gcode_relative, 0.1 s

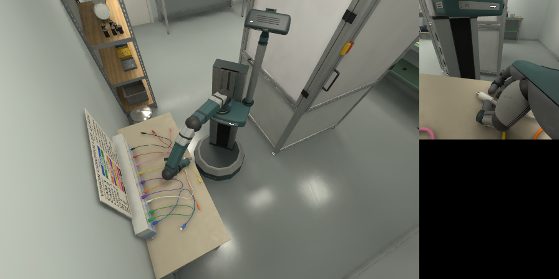R 472 -154 4, -56 -34 -76, -57 82 5, 6, tips 17 31 105, 18 61 106, 6 43 72. Base. Camera 1023 222 1283, -51 -17 -84, -32 95 1

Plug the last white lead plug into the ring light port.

G91 G1 X-0.2 Y-0.3 Z-2.0 A0.0 B0.0 C0.0 S11.3
